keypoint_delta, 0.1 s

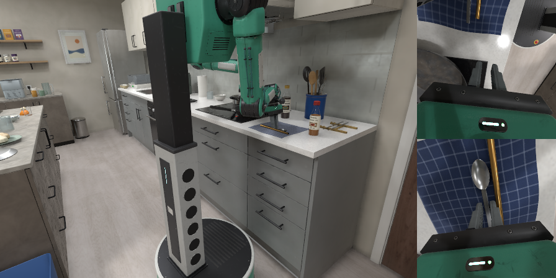R 372 398 1276, 11 98 -17, -86 0 -52, 16. L 229 277 1384, -2 100 3, -86 0 -51, 20. Base. Camera 414, -2 34 94, 100 5 0

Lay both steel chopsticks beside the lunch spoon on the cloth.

R502487500500500501500500501 L500500500 B500500500
